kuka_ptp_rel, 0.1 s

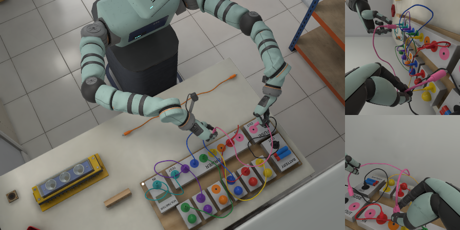R joints 125 53 -82 70 116 -54 75, 731 -30 1009, 0 63 -78, 100 0 0, 2, tips 11 28 104, 13 48 106, 5 37 55. L joints 113 49 -57 50 120 -67 -55, 804 146 1003, 67 3 -74, -11 99 -6, 0, tips 11 -37 105, 18 -41 105, 5 -37 54. Torso joints 83. Base. Camera 1042 -359 2180, -34 18 -92, 49 87 -1

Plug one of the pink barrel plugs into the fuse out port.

R: PTP_REL {A1 0.81, A2 1.73, A3 -1.68, A4 1.97, A5 0.78, A6 1.01, A7 -0.13}
R: GRIP(0.0)
L: PTP_REL {A1 0.70, A2 1.32, A3 -0.11, A4 1.93, A5 0.81, A6 -1.46, A7 2.75}
L: GRIP(0.4)
SET_torso({t1 1.1})
